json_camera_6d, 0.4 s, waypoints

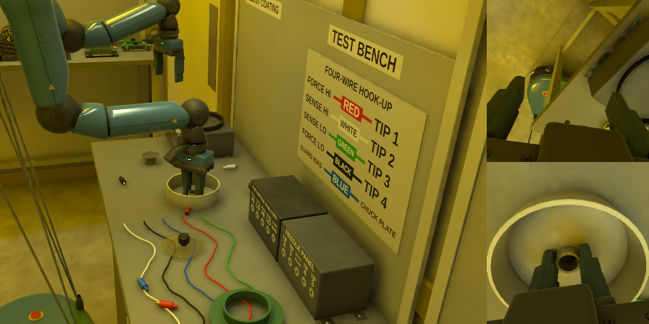R -133 81 1426, -5 90 43, 91 22 -36, 27. L -247 -291 1776, -5 90 43, 72 33 -62, 94. Base. Camera 709, 5 -90 -43
{"right": {"position": [-0.133, 0.081, 1.426], "rotation": [0.419, -0.368, 0.830, 0.906, 0.221, -0.360], "gripper": 0.027}, "left": {"position": [-0.247, -0.291, 1.776], "rotation": [0.697, -0.273, 0.663, 0.715, 0.330, -0.616], "gripper": 0.094}, "base": [0.000, 0.000, 0.000]}

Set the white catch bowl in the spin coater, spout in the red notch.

{"right": {"position": [-0.133, 0.070, 1.420], "rotation": [0.420, -0.369, 0.829, 0.906, 0.221, -0.361], "gripper": 0.021}, "left": {"position": [-0.247, -0.291, 1.776], "rotation": [0.697, -0.273, 0.663, 0.715, 0.330, -0.616], "gripper": 0.094}, "base": [0.000, 0.000, 0.000]}
